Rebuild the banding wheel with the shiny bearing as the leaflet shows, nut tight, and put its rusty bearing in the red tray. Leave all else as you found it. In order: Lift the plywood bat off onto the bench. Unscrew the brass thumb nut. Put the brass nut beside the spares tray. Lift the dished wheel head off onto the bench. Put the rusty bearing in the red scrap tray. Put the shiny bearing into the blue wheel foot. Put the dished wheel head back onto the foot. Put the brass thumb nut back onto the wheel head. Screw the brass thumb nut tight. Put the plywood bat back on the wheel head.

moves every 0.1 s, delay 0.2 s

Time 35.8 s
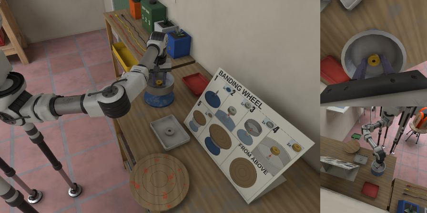C545 R499666459500600500400500501039e463618377

R500500500500556500500
R500500500500556500500
R500500500500556500500
R500500500499556500500e499497501
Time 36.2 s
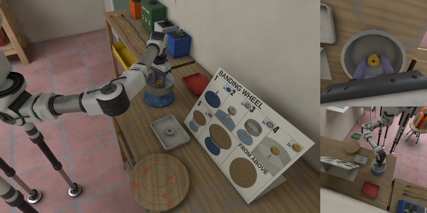C545 R499666459500600500434500575039e463616377

R500500499499556500500
R500500500500556499500
R500499500500556499500
R500500500500556500500
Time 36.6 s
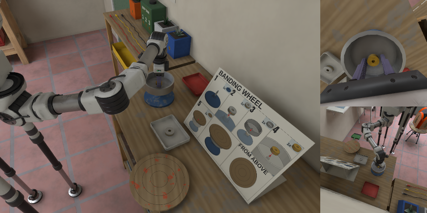C545 R499666459500600500511500599039e462614377

R500501500500556500500
R500500500500556500500
R500499500500556500500e499495501
R500500500500552500500
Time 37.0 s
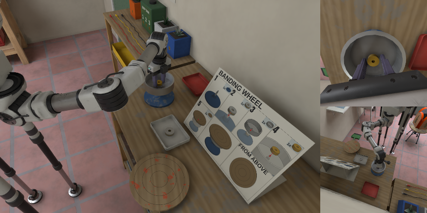C545 R499666459500600500582500558039e462610377

R500500500500532500500
R500500500500511500500
R500500500500502500500
R500500500500500500461
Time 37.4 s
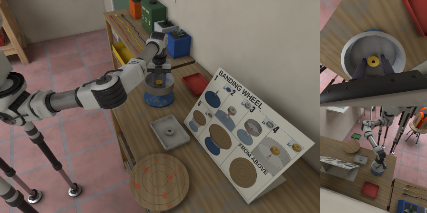C545 R499666459500600500600500493039e461608377

hold
hold
hold
hold
hold
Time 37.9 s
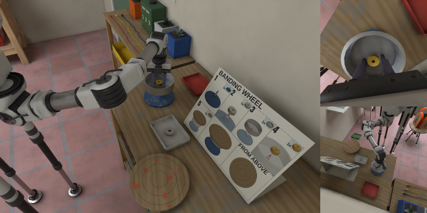C545 R499666459500600500600500491039e461608377

hold
hold
R501500500500477500500
R501500500500454500500
R501500500500445500500
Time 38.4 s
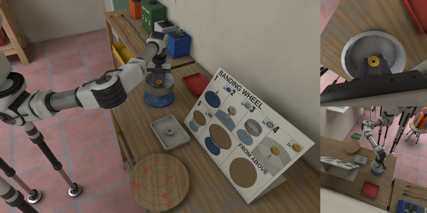C545 R499666459500600500600500495031e461608377

R501500500500443500500
R501500500500443500500
R501500500500443500500
R501500500500443501500
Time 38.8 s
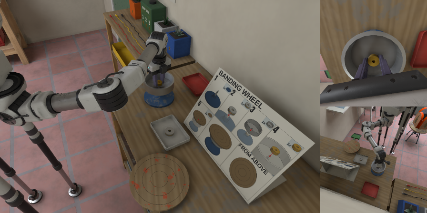C545 R499666459500600500572500569031e462611377

R501500500500444501500
R501500500500444500500
R501500501500443500500
R501500501500443500500
